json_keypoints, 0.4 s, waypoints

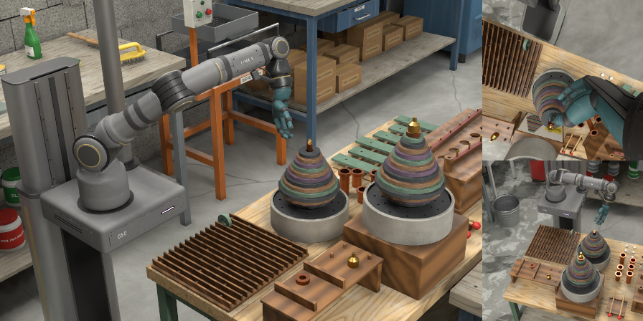R 388 370 257, 79 -39 -48, -43 23 -88, 30, tips 13 18 105, 17 61 105, 3 61 105. Base. Camera 1501 -949 1089, -62 63 -47, 73 68 -4
{"arm": {"points": [293.4, 415.8, 314.8, 398.4, 363.9, 278.7, 377.0, 375.3, 234.8], "thumb": [13.1, 17.9, 104.6], "index": [17.5, 60.7, 105.2], "middle": [3.5, 60.7, 105.0]}, "base": [0.0, 0.0, 0.000]}

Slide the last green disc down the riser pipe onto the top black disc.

{"arm": {"points": [309.4, 370.1, 301.5, 375.3, 298.3, 227.0, 349.6, 327.2, 193.9], "thumb": [13.3, 18.5, 104.6], "index": [18.4, 59.8, 104.9], "middle": [3.4, 61.3, 105.5]}, "base": [0.5, -0.7, 0.000]}
